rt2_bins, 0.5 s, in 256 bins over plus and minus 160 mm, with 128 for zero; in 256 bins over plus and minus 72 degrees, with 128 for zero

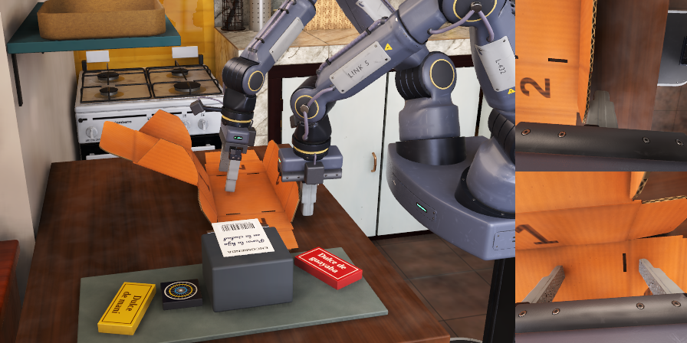R 551 -125 16, 18 -1 -98, -5 -100 0, 108. L 435 100 27, -1 -14 -99, -100 7 0, 0. Base. Camera 763 1157 540, -20 -91 -37, -98 22 -1

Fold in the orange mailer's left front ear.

0 128 128 128 128 128 128 5 178 116 130 128 128 128 255 128 128 128
